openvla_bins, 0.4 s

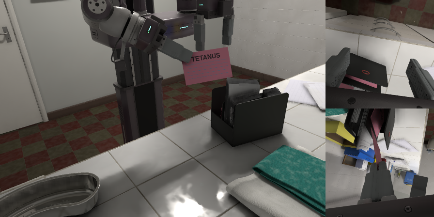R 55 -126 587, 89 39 25, -25 -4 97, 1. L 147 -187 704, 7 89 45, 83 -30 47, 94. Camera 1332, -6 -89 -45

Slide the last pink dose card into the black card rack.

189 129 118 193 117 148 7 128 128 128 128 128 128 255
